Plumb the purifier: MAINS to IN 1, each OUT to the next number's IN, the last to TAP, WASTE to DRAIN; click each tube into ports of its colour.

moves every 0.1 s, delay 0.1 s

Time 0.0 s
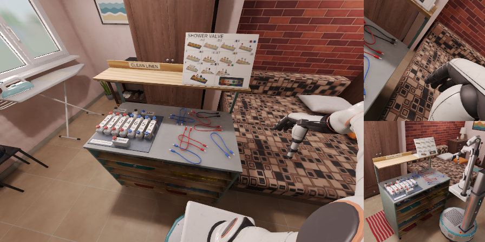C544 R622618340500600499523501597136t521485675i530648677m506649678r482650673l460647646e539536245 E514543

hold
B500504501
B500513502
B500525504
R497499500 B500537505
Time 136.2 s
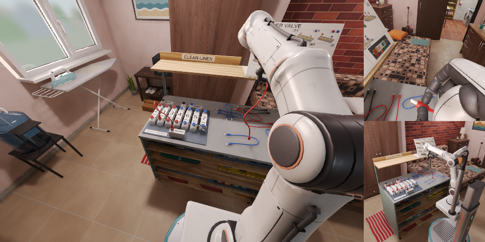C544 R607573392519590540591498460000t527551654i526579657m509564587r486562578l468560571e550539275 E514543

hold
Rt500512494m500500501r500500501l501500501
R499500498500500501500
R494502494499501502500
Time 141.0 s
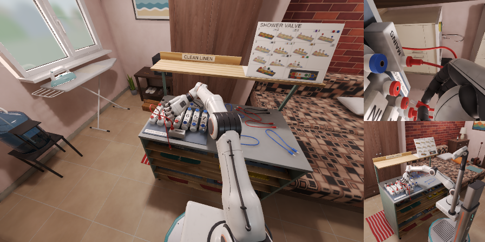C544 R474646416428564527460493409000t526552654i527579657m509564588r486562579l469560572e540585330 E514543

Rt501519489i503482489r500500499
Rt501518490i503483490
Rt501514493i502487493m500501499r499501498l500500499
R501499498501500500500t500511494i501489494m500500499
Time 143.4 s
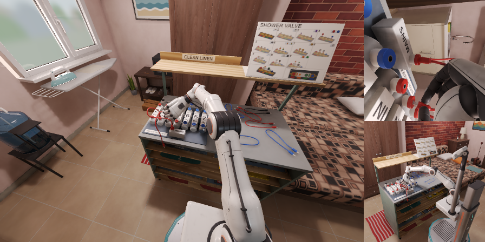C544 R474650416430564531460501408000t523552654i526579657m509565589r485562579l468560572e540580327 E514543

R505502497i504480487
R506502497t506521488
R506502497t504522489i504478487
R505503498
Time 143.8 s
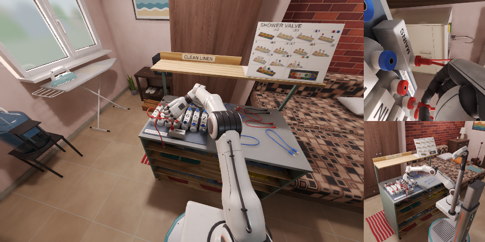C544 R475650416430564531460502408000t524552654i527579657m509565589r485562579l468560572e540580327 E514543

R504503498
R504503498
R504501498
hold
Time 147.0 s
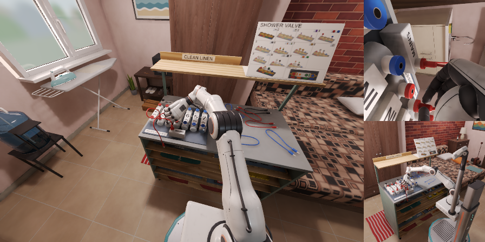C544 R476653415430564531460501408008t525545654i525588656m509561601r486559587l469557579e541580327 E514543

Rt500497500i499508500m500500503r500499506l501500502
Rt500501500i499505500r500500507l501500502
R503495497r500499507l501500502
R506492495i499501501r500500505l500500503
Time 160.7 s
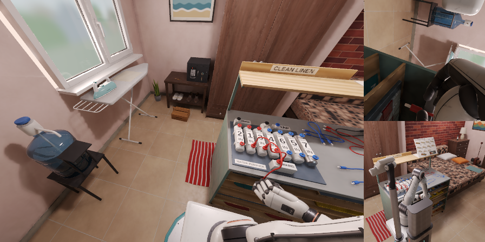C544 R614680315510543590401507508010t524544655i525589657m509562605r486557594l470556585e598551255 E514543

R502503506
R501505509
R500503506
hold
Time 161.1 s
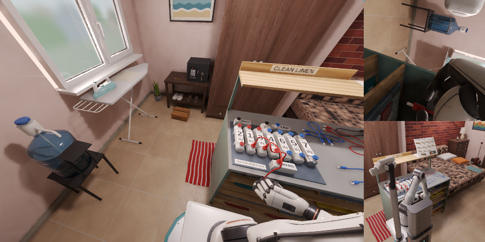C544 R615682318506543590400505504010t524544655i525589657m509562605r486557594l470556585e601554257 E514543

hold
R499499500
hold
R499500502
R500501503
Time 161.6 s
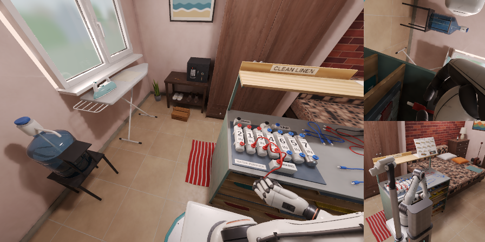C544 R615681318506543590400506504010t524544655i525589657m509562605r486557594l470556585e601554257 E514543

R500502504
R500502504
R500502504
R499499500
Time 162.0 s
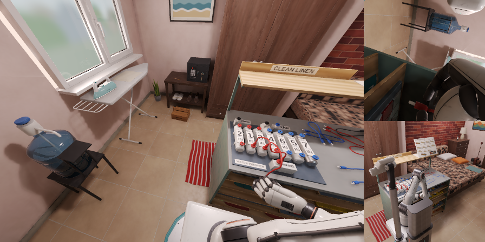C544 R615682320506543590400506504010t524544655i525589657m509562605r486557594l470556585e601554258 E514543

hold
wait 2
R500500500
hold
hold
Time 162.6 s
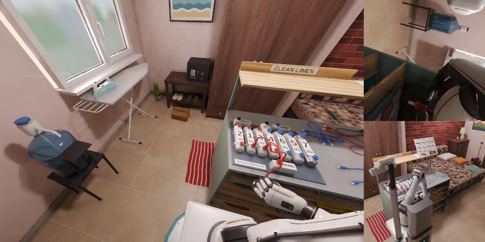C544 R615682319506543590400506504010t524544655i525589657m509562605r486557594l470556585e601554258 E514543

R500500502
R500501503
R499500500
R499499500
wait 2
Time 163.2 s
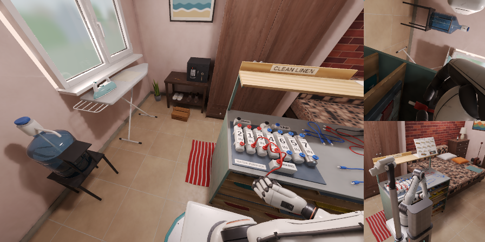C544 R615682320507542590400506505010t525544655i525589657m509562605r486557594l470556585e601554258 E514543

hold
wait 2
R499501500500504500500
R498502500500509500500t499500500
R498502499500511499500
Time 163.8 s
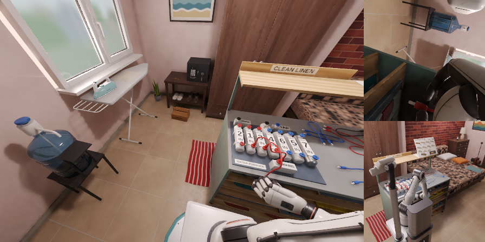C544 R615683320510542590401505509010t525544655i525589657m509562605r486557594l470556585e600554257 E514543

R498502499500510499500
R498501499500506500500
R499500499t501500500
hold
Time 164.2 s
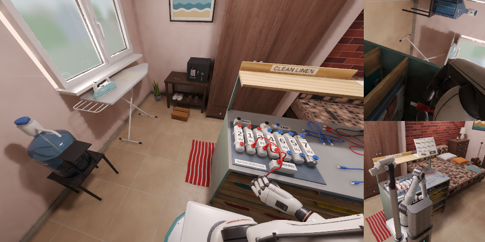C544 R615683319521542588402506520011t524543655i525589657m509562605r486557594l470556585e599552256 E514543

R500500500500500500500
hold
R500500502
R500499504
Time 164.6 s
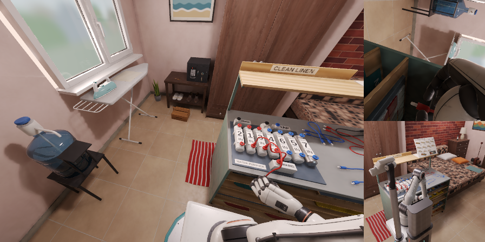C544 R615683319521542588402506521011t525543655i525589657m509562605r486557594l470556585e599553256 E514543

R500499505
R500500505
R501500504
R501499504
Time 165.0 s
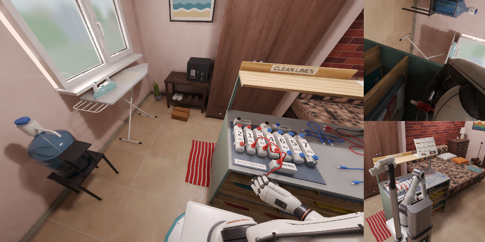C544 R616684321521542588402506521011t525543655i525589657m509562605r486557594l470556585e599553257 E514543

R500499505
R499500500t499500500
hold
Rt498500500
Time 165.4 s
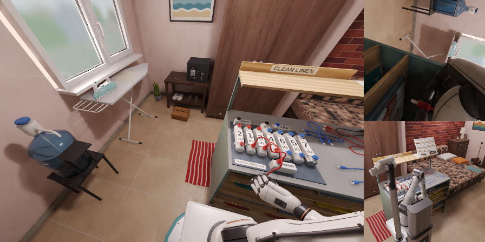C544 R616683322521542588402506521011t525543655i525589657m509562605r486557594l470556585e599553257 E514543

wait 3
Rt499501500i500499500
Rt500505500i501495500
hold
Ri501495500
Rt499503500i500495500
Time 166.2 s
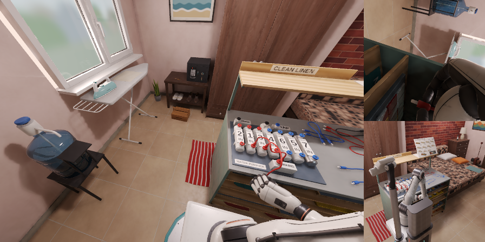C544 R616683322521542588402506521005t525547655i526585657m509562605r486557594l470556585e599553257 E514543

Ri500495500
Rt499503500i500495500
Rt500499499i500499499
R500499501t500503498i501496498m500500499r500500498l500500498
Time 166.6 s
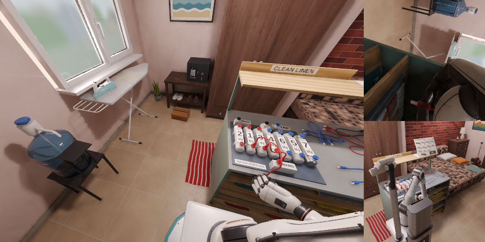C544 R616683322521542588402506521001t525549655i526581657m509562605r486557594l470556585e599553257 E514543

Rt501507496i502493495m500500495r500500496l500500496
R500499501t500506498i501494497r500500496l501500496
R500499502t500505498i500496498m500500495r500500496l501501496
Rt500503499i500497499m500500496r500500496l501501496
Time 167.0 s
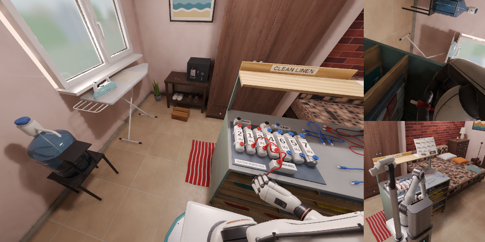C544 R616683322521542588402506521000t525550654i526580656m509562600r486557590l470556580e599553257 E514543

Rt500504498i501496498m500500496r500500496
Rt500506498i501495498m500500496r500501496l500501497
Ri501494497m500500496r500501496l500501497
Rt500508497i501493496m500500496r500501496l500501497
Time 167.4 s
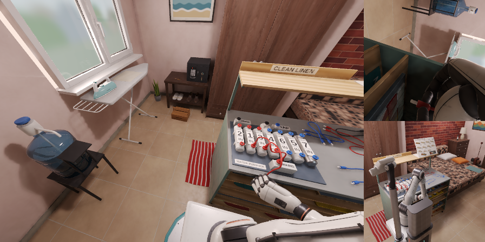C544 R616683322521542588402506521000t526550654i526580656m509562594r486558585l470557576e599553257 E514543

Rt500509497i501492496m500500496r499501496l500501497
Rm500501497
R499499500t500510496i502490496m500502498r499502498l500501498
R498496496t501518492i503483491l500501500
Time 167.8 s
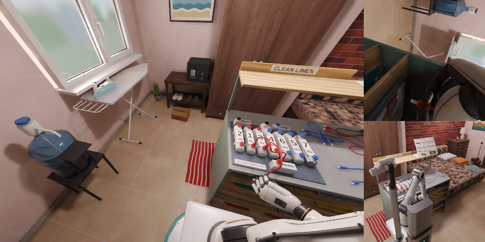C544 R616683322521542588402506521000t526550654i526580656m509563590r486559581l469559573e599553257 E514543

R497491490t502524488i505478487r500502499
R496483482t501519490i504482489m500501499r500502499l500500499
R496476474500499500500t502521490i504479488
R502467473500498500500t503523488i505477486
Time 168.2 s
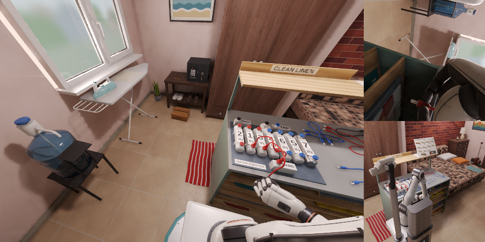C544 R614677315521542588402506520000t525552654i526579656m509564589r486561580l468559572e593548252 E514543

R510458474499497500500t503525487i505476485
R514449480499496501500
R514445488500495501500
R512443497500495501500t504524487
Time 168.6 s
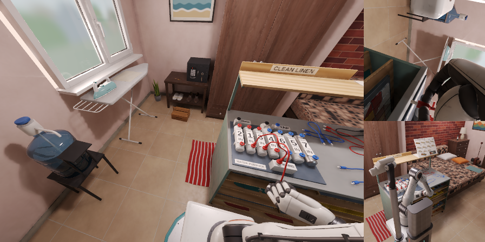C544 R619656306516544589401505516000t524552654i526579656m509564589r486561580l468559572e577541250 E514543

R511441504500495501500
R512444513500494501500
R516448521500494501500
R522453529500494501500
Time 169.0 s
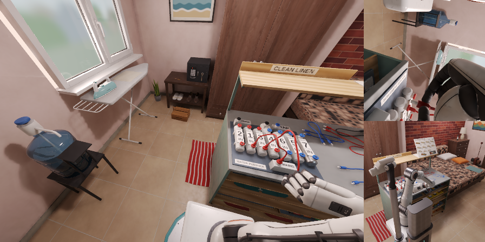C544 R624635309510545588401505509000t524552654i526579656m509564589r486561580l468559572e568538251 E514543

R525457534500494501500
R528462537501494501500
R529465539501494501500
R529469543501494501500
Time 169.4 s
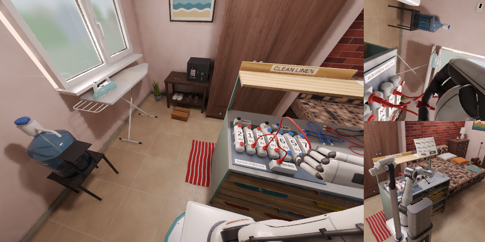C544 R636616325500548588400502499000t524552654i526579656m509564589r486561580l468559572e575540256 E514543

R529474546500494501500
R528483549500494501500
R526492552501495501500
R522505553501495501500
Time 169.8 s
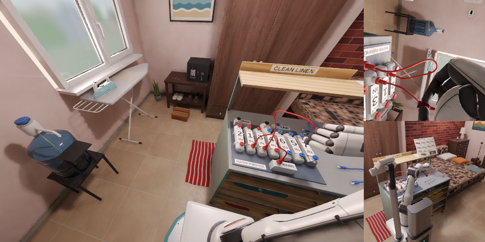C544 R647609345490550586401500488000t524552654i526579656m509564589r486561580l468559572e591548266 E514543

R518517552500495500500
R514528549501495500500
R511537544501495500500
R507544537501496500500
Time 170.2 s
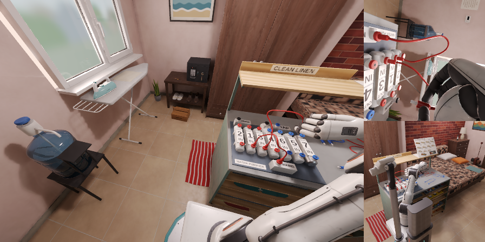C544 R653618364482551584402498480000t524552654i526579656m509564589r486561580l468559572e602559275 E514543

R502547532500496500500
R490546529500496500500
R476541528500496500500
R461529525500496500500
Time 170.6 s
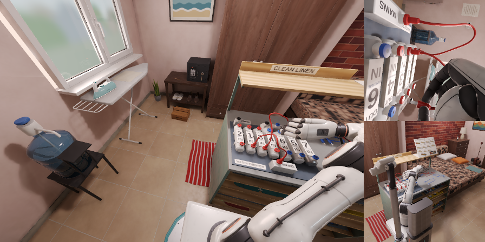C544 R651638377474551582404496472000t524552654i526579656m509564589r486561580l468559572e611575286 E514543

R451517522499495501500
R446507519499495500500
R444502518499496500500
R444499519499496501500
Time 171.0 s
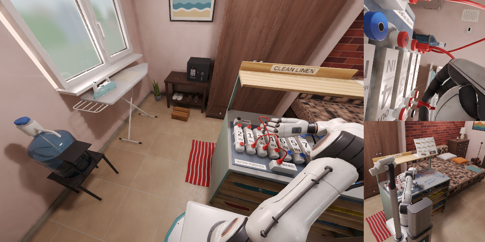C544 R630645387468552579406496465000t524552654i526579656m509564589r486561579l468559572e605571292 E514543

R446499523499495501500
R455500528499496501500
R466500533499497501500
R475500529499497501500
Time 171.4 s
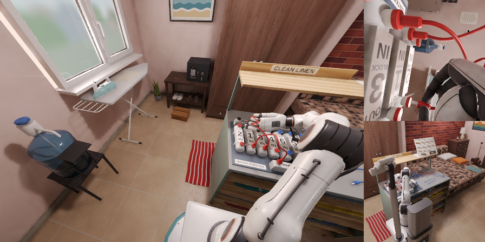C544 R610645397464553577408494461000t524552654i526579656m509564589r486561579l468559572e596566297 E514543

R479499523
R482499513501499500500
R483498507
R489499502
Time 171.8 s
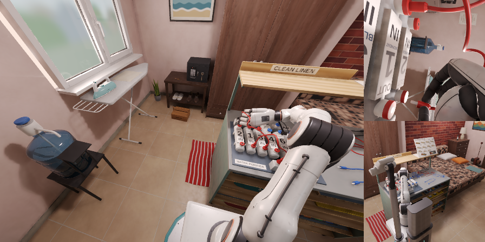C544 R600645406461553575410493458000t524552654i526579656m509564589r486561579l468559572e592568303 E514543

R495499500t503522489i504478487r500500499
Rt503518491i503481489m500500499l501501500
Rt502514494i502485493m500500498r500501498l500501499
Rt502511495i501488494m500500499
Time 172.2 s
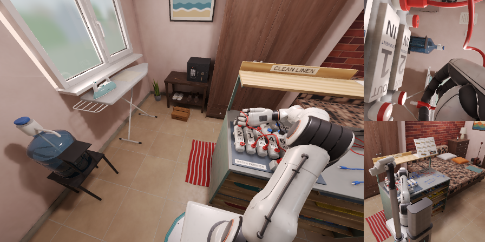C544 R599645407461553576410493458000t524552654i528579657m509564588r486562579l468560571e591567303 E514543

Rr499500500l501500500
Rm500500501
R499499498
hold
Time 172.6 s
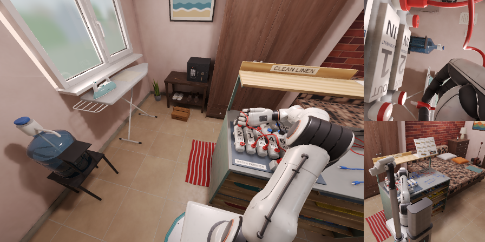C544 R599645406461553576410493458000t523551654i526579657m509564588r485561579l469560571e591567303 E514543

hold
hold
R503501496498500502500
R506504493498500504500
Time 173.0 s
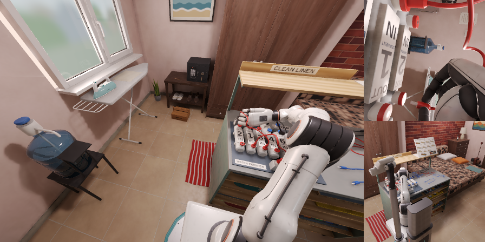C544 R599645406461553575410493458000t523551654i526579657m509564588r485561579l469560571e591567303 E514543

R505506494499500503500t503515493i503485492l500500501
R502506497t502512495i502487494
R500504499t503514494i502486493
R500504499t503512494i501487493
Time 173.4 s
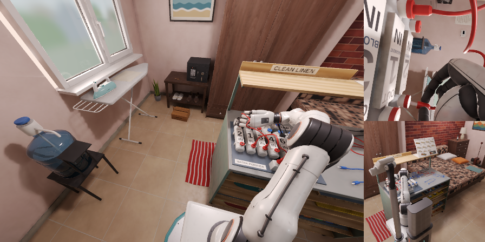C544 R601648404459552575410489458000t523551655i527579657m509564588r485561579l468560572e594570303 E514543

Rt503513494
R500502498
R500501498
R501500498
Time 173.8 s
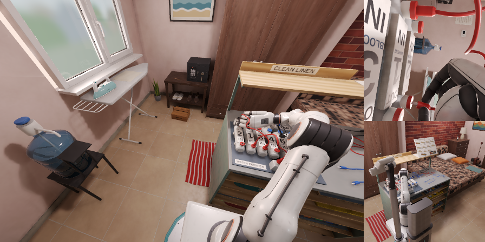C544 R601649404459552575410489458000t524551654i526579657m509564588r485561579l468560572e594570303 E514543

R501500497t503515493i503485492
R501501497t503518491i504482490
Rt503521490i504480488
R501501499499500500500t504523488i505478486
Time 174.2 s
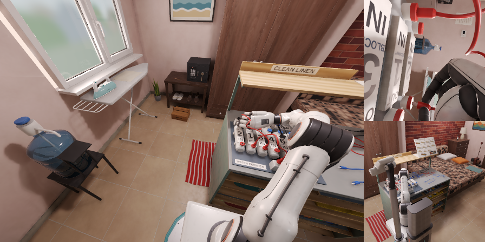C544 R601649404459552575410489458000t523551654i526579657m509564588r485561579l468560572e594570303 E514543

Rt505525486i506476484
Rt505526486i506474484
R500500498t505525486i506475484
R500501497t505524487i505476485
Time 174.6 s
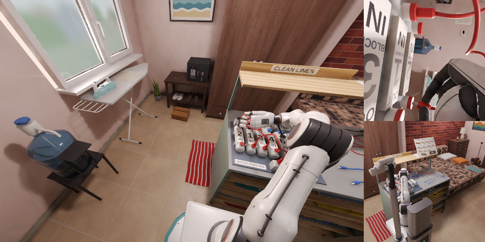C544 R602649404459553574410488458000t523552654i526579657m509564588r485561579l468560572e594570303 E514543

R501502496t505523488i505477486
R502503495t505522488
R502503495i505478486
R502502495t505522488i505478487
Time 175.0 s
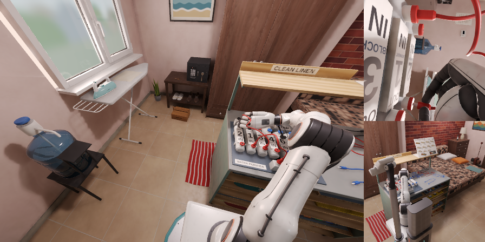C544 R602649403459553574410489458000t522552655i526579657m509564588r485561579l468560572e595570303 E514543

R501502496
hold
hold
hold
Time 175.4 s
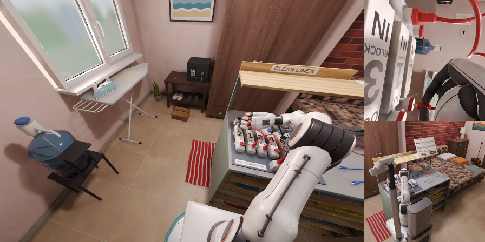C544 R602649402459553574410489458000t522552655i526579657m509564588r485561579l468560572e595570303 E514543

Rt505521489i504480488
Rt505519490i504481489
R500503500t505518491i504482490
R499504501
R499504500t505517491i504483490
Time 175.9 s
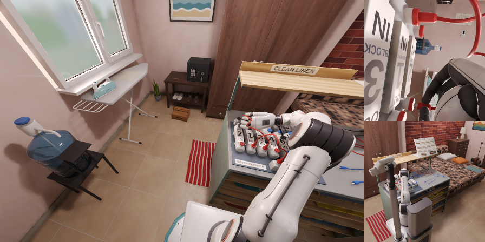C544 R602650403459553574410489458000t522552655i526579657m509564588r485561579l468560572e595571303 E514543

R500502499t504517492i503483491
Rt504516492
R500502499
Ri503484491
hold
Rt505519490i504481489m500499501r500500501
R500503499t506528484i506473482m500499502l501499501
R500504499t507531481i507470479m500500501
R500506499l501500500
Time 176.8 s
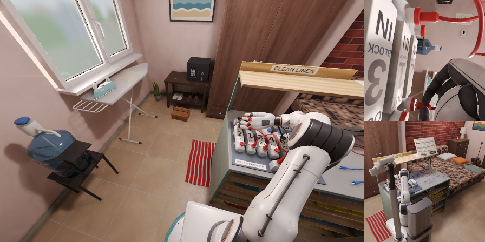C544 R602650403459553574410488458000t522552655i526579657m509564589r485561580l468560572e595571303 E514543

R499509499t507531481r500500499
R499511499
R499513499
R499512499500500500500
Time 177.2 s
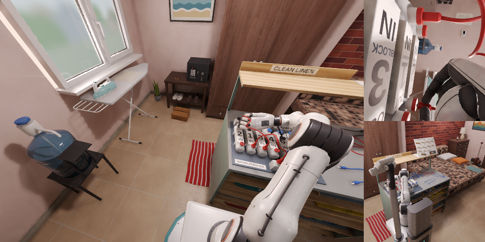C544 R602652403459553574410489458000t521552655i526579657m509564589r485561580l468559572e595571304 E514543

R500511499
hold
R499511499
hold
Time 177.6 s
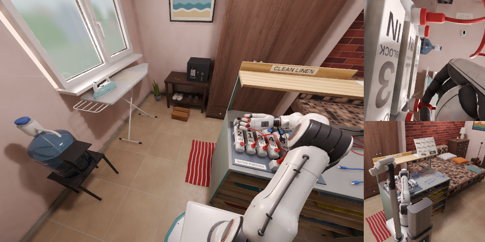C544 R602652403459552575410489458000t520553654i526579657m509564589r485561580l468559572e596571304 E514543

hold
R499506500
R499502500
R499499500
